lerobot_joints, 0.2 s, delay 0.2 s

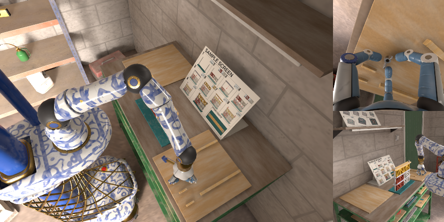R joints 16 62 -37 95 51 42 -83, 420 -333 19, -1 -1 -100, 100 7 -1, 34, tips 0 -25 133, 22 13 133, -21 12 133. Torso joints 583. Base. Camera 202 -577 992, 28 51 -81, 88 -48 0
{"j1.pos": 16.3, "j2.pos": 61.9, "j3.pos": -36.8, "j4.pos": 94.9, "j5.pos": 51.1, "j6.pos": 41.7, "j7.pos": -82.8, "grip.pos": 24, "thumb_x.pos": 0.0, "thumb_y.pos": -25.0, "thumb_z.pos": 132.7, "index_x.pos": 21.6, "index_y.pos": 12.8, "index_z.pos": 132.5, "middle_x.pos": -21.1, "middle_y.pos": 12.4, "middle_z.pos": 132.8, "t1.pos": 582.7, "forward.pos": 0.0, "left.pos": 0.0, "turn_left.pos": 0.0}

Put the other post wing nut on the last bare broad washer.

{"j1.pos": 16.9, "j2.pos": 63.0, "j3.pos": -35.9, "j4.pos": 94.3, "j5.pos": 51.6, "j6.pos": 40.8, "j7.pos": -83.1, "grip.pos": 24, "thumb_x.pos": 0.0, "thumb_y.pos": -25.3, "thumb_z.pos": 132.9, "index_x.pos": 21.2, "index_y.pos": 12.8, "index_z.pos": 132.8, "middle_x.pos": -21.2, "middle_y.pos": 12.5, "middle_z.pos": 132.7, "t1.pos": 582.7, "forward.pos": 0.0, "left.pos": 0.0, "turn_left.pos": 0.0}
